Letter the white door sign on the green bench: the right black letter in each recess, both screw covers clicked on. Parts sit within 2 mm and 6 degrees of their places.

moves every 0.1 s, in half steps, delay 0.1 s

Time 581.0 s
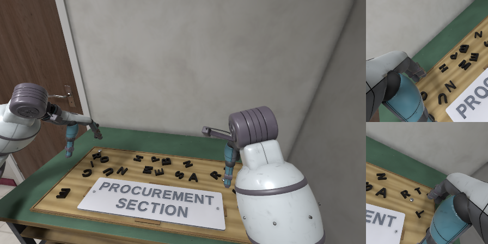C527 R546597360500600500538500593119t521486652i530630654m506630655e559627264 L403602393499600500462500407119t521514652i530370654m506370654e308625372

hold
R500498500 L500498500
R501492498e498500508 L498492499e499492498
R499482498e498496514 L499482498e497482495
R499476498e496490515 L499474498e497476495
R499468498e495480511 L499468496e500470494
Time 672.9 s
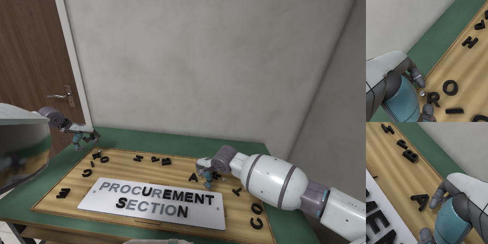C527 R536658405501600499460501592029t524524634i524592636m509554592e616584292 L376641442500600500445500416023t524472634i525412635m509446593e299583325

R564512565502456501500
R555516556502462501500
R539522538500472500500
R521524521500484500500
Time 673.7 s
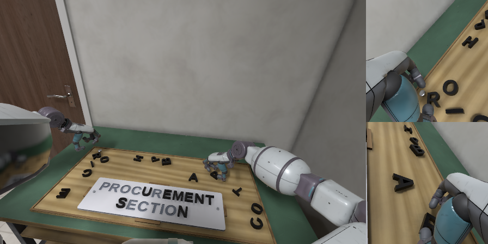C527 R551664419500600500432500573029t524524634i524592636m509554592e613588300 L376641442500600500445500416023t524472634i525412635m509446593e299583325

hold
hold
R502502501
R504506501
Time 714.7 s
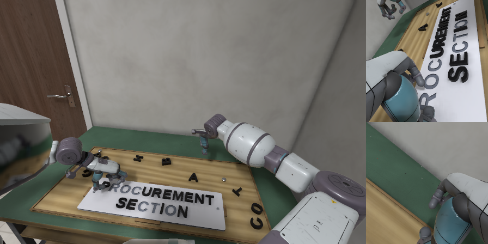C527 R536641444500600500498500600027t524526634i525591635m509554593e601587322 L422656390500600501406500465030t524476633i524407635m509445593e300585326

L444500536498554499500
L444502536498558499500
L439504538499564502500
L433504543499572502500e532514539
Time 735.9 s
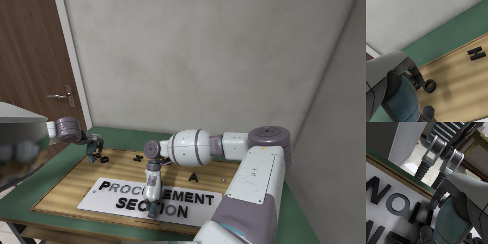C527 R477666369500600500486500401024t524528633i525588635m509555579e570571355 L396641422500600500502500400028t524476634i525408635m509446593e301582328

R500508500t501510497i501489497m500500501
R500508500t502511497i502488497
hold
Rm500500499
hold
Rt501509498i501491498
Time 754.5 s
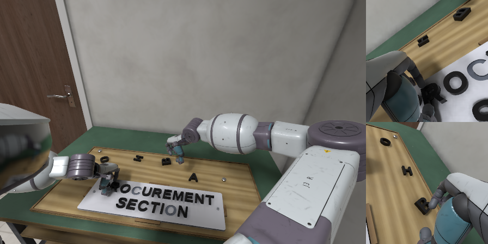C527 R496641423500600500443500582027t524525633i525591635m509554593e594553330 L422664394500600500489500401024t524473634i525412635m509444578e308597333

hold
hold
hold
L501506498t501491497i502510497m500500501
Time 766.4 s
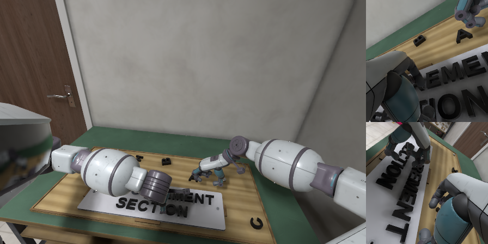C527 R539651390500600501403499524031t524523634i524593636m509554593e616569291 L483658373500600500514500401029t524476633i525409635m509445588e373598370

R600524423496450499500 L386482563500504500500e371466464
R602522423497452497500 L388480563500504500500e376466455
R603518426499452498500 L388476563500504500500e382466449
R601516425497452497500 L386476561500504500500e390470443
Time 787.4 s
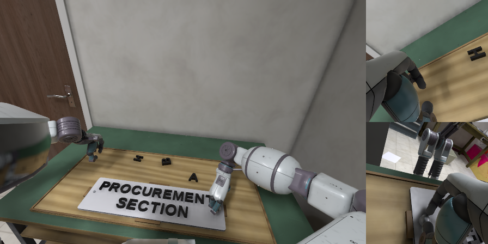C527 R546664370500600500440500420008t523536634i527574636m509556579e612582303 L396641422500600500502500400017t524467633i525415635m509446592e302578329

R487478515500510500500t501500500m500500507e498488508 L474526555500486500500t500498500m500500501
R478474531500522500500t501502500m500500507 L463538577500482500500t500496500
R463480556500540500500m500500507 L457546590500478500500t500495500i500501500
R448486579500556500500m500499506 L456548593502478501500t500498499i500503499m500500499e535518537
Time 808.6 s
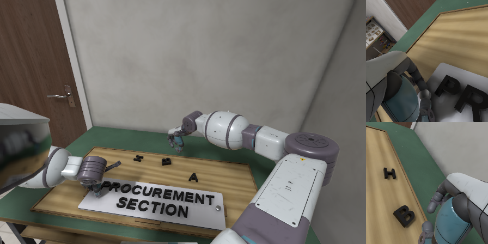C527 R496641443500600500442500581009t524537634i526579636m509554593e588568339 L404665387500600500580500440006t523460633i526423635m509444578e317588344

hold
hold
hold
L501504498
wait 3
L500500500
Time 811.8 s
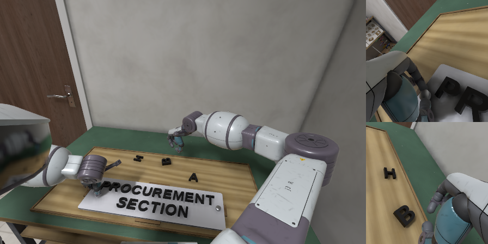C527 R496641443500600500442500581009t524537634i526579636m509554593e588568340 L404665387500600500580500440006t522460633i526423635m509444578e317587344

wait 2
L502502499
L505504497i503516492
L504504499
L499502502
L496500505
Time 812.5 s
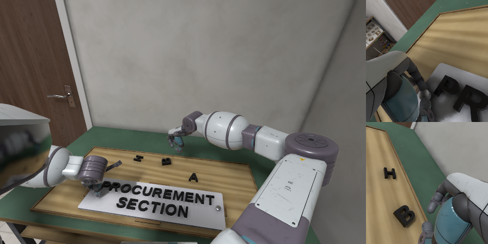C527 R496641443500600500442500581009t524537634i526579636m509554593e588568340 L404665387500600500580500440006t522460633i526424635m509444578e317587344

L495500503
L496500501
L494500498
hold
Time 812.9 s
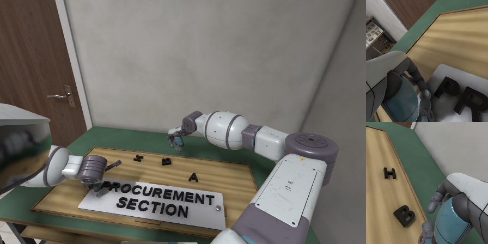C527 R496641443500600500442500581009t524537634i526579636m509554593e588568340 L404665387500600500580500440006t522460633i526424635m509444578e317587344

L497500497
L499500496
L500500494
L504500495
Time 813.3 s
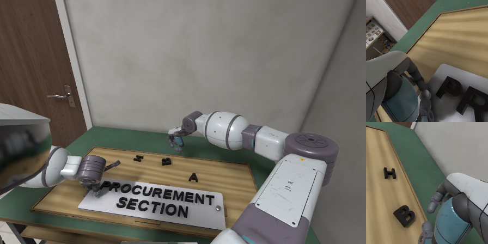C527 R496641443500600500442500581009t524537634i526579636m509554593e588568340 L403665387500600500580500440006t522460633i526424635m509444578e316587343

L505500497
L506502500
hold
L501500502
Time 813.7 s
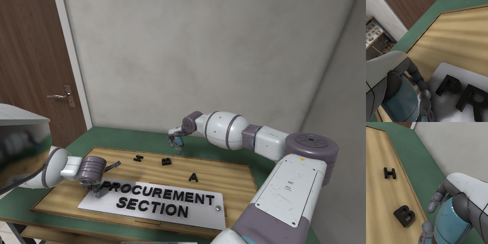C527 R496641443500600500442500581009t524537634i526579636m509554593e588568340 L404665386500600500580500440006t522460633i526424635m509444578e317588344

L499500504
hold
L498500501
hold
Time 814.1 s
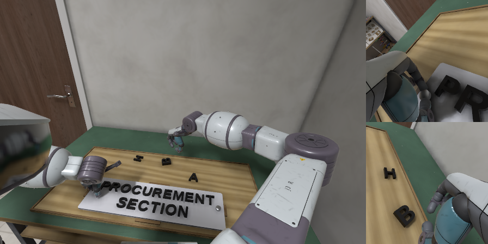C527 R496641443500600500442500581009t524537634i526579636m509554593e588568340 L404665387500600500580500440006t522460633i526424635m509444578e317588344

hold
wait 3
L502498501
hold
hold
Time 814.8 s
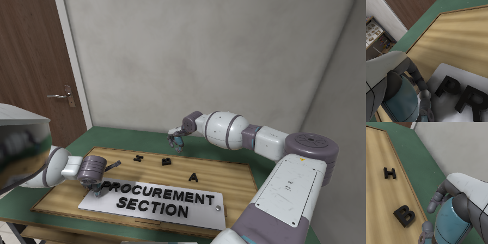C527 R496641443500600500442500581009t524537634i526579636m509554593e588568340 L404665387500600500580500440006t522460633i526424635m509444578e317588344

hold
L500504500t502487495i503515492
L500508500
L498512499t502488496i503514493e500498500
L500510500
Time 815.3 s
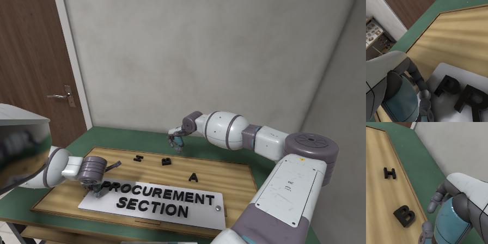C527 R496641443500600500442500581009t524537634i526579636m509554593e588568340 L404666387500600501580500440006t521460633i527424634m509444578e317588344

L500514500t503488496i502513494
L501518498
L499520498
L499524498t505488495i502511496
L499528498
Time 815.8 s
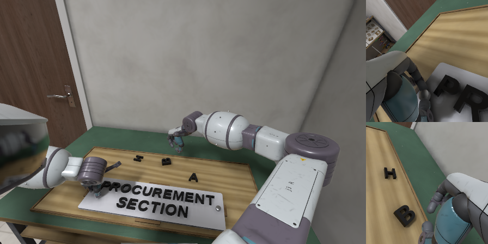C527 R496641443500600500442500581009t524537634i526579636m509554593e588568340 L404666387500600501580500440006t521460632i527424633m509444578e317588344

L499532498
hold
Lt504488497
L500530500
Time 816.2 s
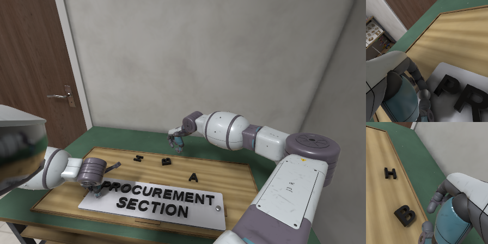C527 R496641443500600500442500581009t524537634i526579636m509554593e588568340 L404667387500600502580501440006t522460631i527424632m509444578e317588344

hold
Lt504487496i502512497
L500532500t504485496i502513497
L500534500i502514496
L500536500i501514496
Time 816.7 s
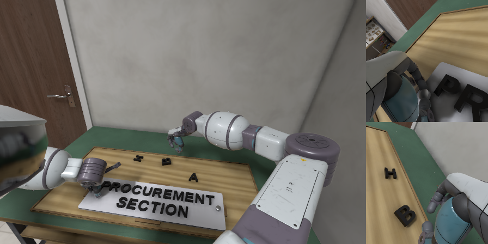C527 R496641443500600500442500581009t524537634i526579636m509554593e588568340 L404667387500600502580501440006t522460631i528424632m509444578e317588344

L500538500
hold
hold
L498524499
L498512499
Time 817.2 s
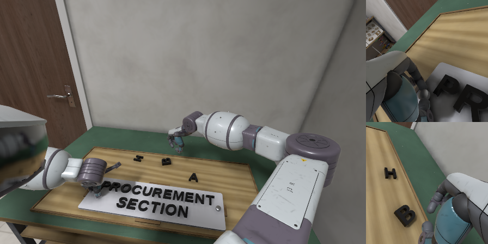C527 R496641443500600500442500581009t524537634i526579636m509554593e588568340 L404667387501600502580501440005t521460631i527424632m509444578e317588344

L498502499
L499496498e501490502
L501496498
hold
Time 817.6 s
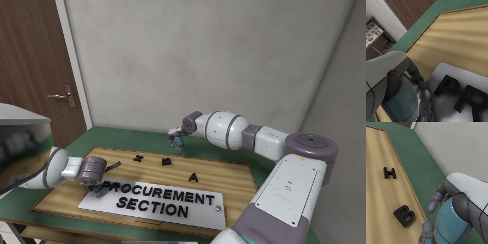C527 R496641444500600500442500581009t524537634i526579636m509554593e588568340 L404666387500600501580500440006t522460633i526424635m509444578e317587344

hold
hold
hold
hold
hold
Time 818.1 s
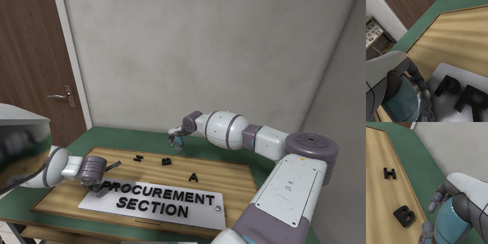C527 R496641444500600500442500581009t524537634i526579636m509554593e588568339 L404665387500600500580500440006t522460633i526424635m509444578e317587344

hold
hold
hold
L500500500t503485493i503515492
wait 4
L498500499
hold
L500500500
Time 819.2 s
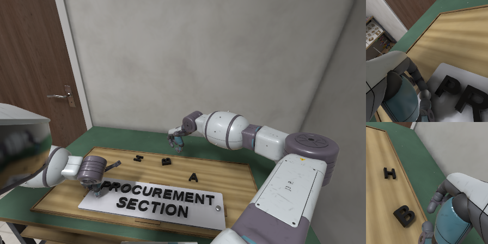C527 R496641444500600500442500581009t524537634i526579636m509554593e588568340 L403665387500600500580500440006t522460633i527424635m509444578e317587344

hold
hold
L500500500
L500498500
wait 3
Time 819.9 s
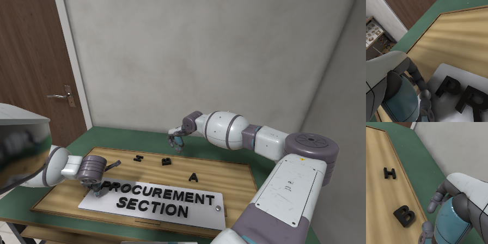C527 R496641443500600500442500581009t524537634i526579636m509554593e588568340 L404665387500600500580500440006t522460633i527424635m509444578e317587344

L500494500
L500490500
L500492500t502485494
hold
hold
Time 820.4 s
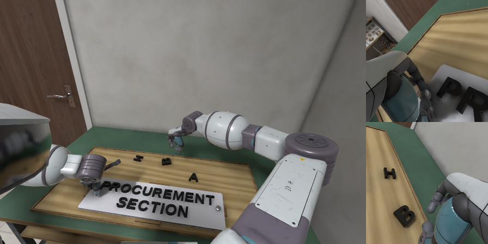C527 R496641443500600500442500581009t524537634i526579636m509554593e588568340 L403663387500600500580500440006t522460633i527424635m509444578e316586344

hold
hold
hold
L502498501
hold
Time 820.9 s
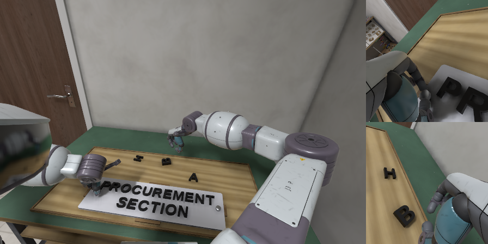C527 R496641443500600500442500581009t524537634i526579636m509554593e588568340 L404663387500600500580500440006t521460633i527424635m509444578e316586344

hold
hold
L498504499
L498508499
L500510500
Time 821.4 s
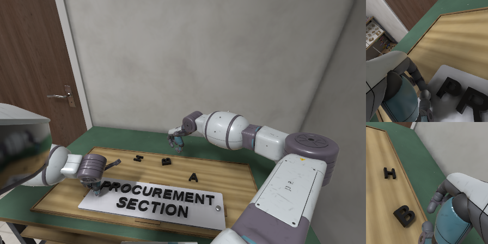C527 R496641443500600500442500581009t524537634i526579636m509554593e588568340 L403664387500600500580500440006t521460633i527424635m509444578e316587344

L502508501
L500508500
L500506500
L500504500
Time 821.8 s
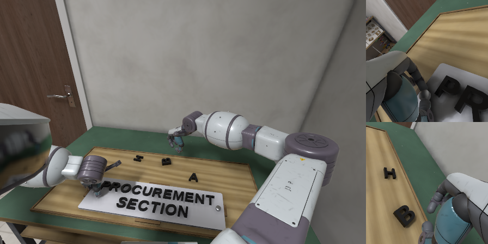C527 R496641444500600500442500581009t524537634i526579636m509554593e588568340 L404665387500600500580500440006t521460633i527424635m509444578e317587344

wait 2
Lt501493497i501508496
Lt500501500i500501500
Li500499500
hold
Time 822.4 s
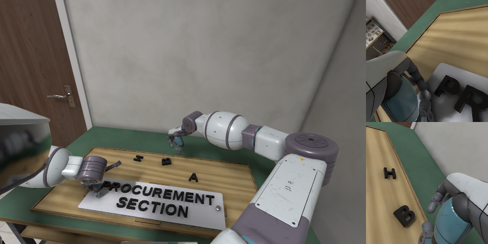C527 R496641443500600500442500581009t524537634i526579636m509554593e588568340 L404666387500600500580500440007t521461633i526424635m509444578e317588344

Lt501500500i500499500
Lt500501500
Lt500502500i500498500
Li500498499
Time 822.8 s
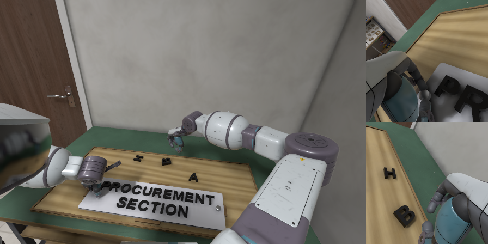C527 R496641443500600500442500581009t524537634i526579636m509554593e588568340 L404666387500600500580500440009t521463633i526421635m509444578e317588344

hold
Lt501500500m500501505
Lt502500500i500500501m500502509
L500498500t502500500m500501510
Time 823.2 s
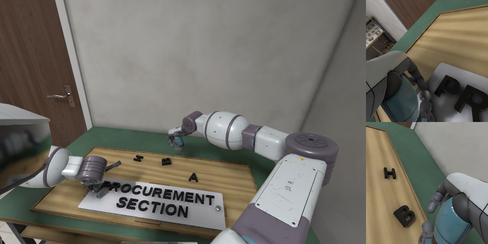C527 R496641443500600500442500581009t524537634i526579636m509554593e588568340 L404666387500600500580500440011t521464633i526420634m509445580e317588344

Lt502500500m500500508
L500494500m500499505
L500490500m500499503
L500484500
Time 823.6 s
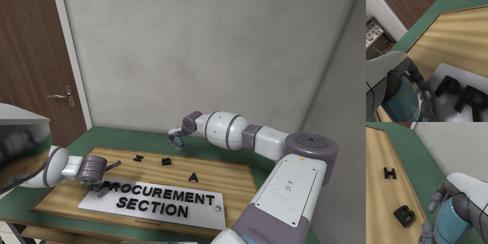C527 R496641443500600500442500581009t524537634i526579636m509554593e588568340 L404665387500600500580500440011t524464633i526420635m509446591e317587344

L500480500m500500501
L500480500
L499484502e498486499
Le499488502
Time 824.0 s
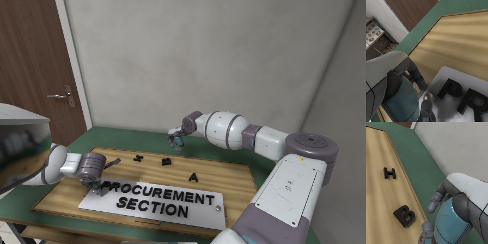C527 R496641443500600500442500581009t524537634i526579636m509554593e588568340 L404661387500600500580500440011t524464633i526420635m509446592e316585344

L500498500
hold
hold
hold
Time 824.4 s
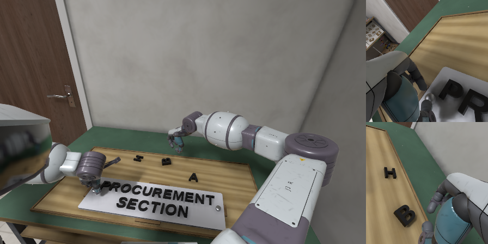C527 R496641444500600500442500581009t524537634i526579636m509554593e588568340 L404660387500600500580500440011t524464633i526420635m509446592e316584344

L500502500t500499500i500502500
L499502502t500495500i500505500
L499502502
L500502500i500505500
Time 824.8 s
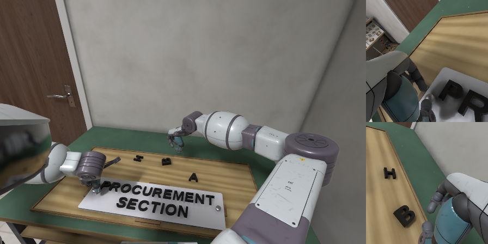C527 R496641443500600500442500581009t524537634i526579636m509554593e588568340 L404661387500600500580500440006t524460633i526424635m509446592e316585344

L500504500t500498500i500505500
L500504500t500498500i501505500
L500504500t500497500i501505500
L500504500t500497500i501505500
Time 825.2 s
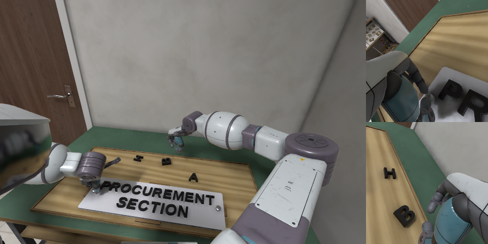C527 R496641443500600500442500581009t524537634i526579636m509554593e588568340 L403661387500600500580500440000t524458633i527430635m509446592e316585344

L500506500t500496500i500505500
L500506500t500496500i500504500
L500508500t500496500
L500510500t500496500
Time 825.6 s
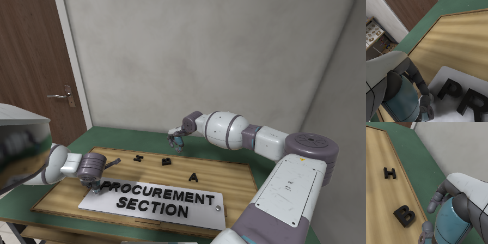C527 R496641443500600500442500581009t524537634i526579636m509554593e588568340 L403662387500600500580500440000t524454633i528434635m509446592e316586344

L501514498t500496500
L499520498t500496500
L498524499t501499499i501502499
L498526499t501495497i501507497m500500497
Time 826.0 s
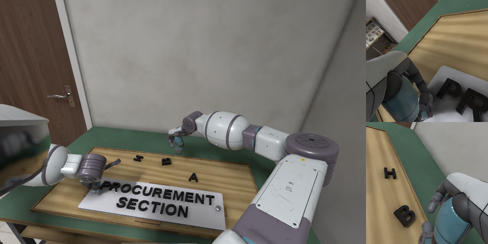C527 R496641443500600500442500581009t524537634i526579636m509554593e588568340 L404663387500600501580501440000t524450632i528435634m509446592e316586344

L498526499t502491495i502511495m500501496
Lt502489496i502511496
L499524498m500500496
Lm500500496
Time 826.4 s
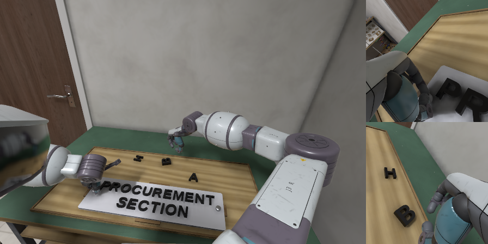C527 R496641443500600500442500581009t524537634i526579636m509554593e588568340 L404663387500600501580500440000t523451631i528436632m509446588e316587344

Lm500500496
L497526497m500500496
L497530497m500500496
L499532498m500500496
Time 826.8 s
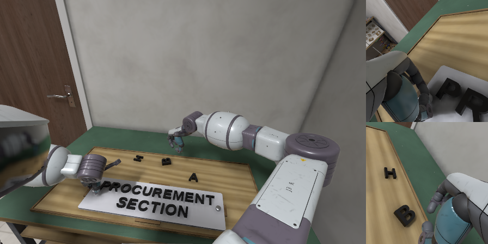C527 R496641443500600500442500581009t524537634i526579636m509554593e588568340 L404664388500600501580501440000t523451631i528436632m509446583e316587344

L499534498m500499497
Lm500499498
Lm500498498
hold
hold
